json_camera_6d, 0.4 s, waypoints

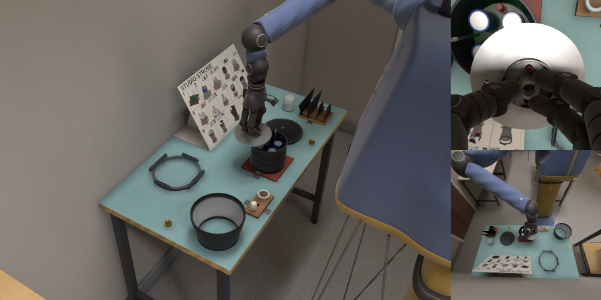R 105 -85 1811, -1 75 66, -53 55 -64, 10, tips 0 -17 175, 15 17 178, -15 14 177. Base. Camera 2070, 0 -76 -65
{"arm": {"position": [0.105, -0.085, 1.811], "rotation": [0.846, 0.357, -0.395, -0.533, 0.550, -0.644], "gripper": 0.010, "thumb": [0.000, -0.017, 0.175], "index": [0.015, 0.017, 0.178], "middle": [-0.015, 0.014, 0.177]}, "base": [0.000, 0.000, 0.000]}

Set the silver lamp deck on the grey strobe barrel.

{"arm": {"position": [0.172, -0.090, 1.838], "rotation": [0.850, 0.339, -0.402, -0.526, 0.550, -0.648], "gripper": 0.000, "thumb": [0.000, 0.003, 0.166], "index": [0.015, -0.002, 0.170], "middle": [-0.015, 0.000, 0.171]}, "base": [0.000, 0.001, 0.000]}
